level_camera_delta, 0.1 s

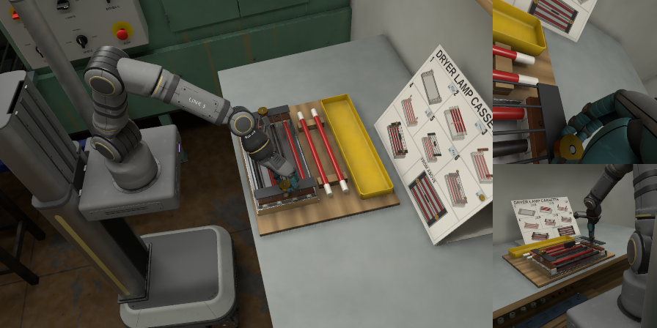R -24 911 654, -2 100 1, 79 2 -61, 21, tips 14 24 104, 20 56 105, 6 59 105. Base. Camera 1009, -11 78 62, 99 13 0

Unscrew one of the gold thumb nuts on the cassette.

R500499499500445499485t499511497i499492498m500492498 B500500500
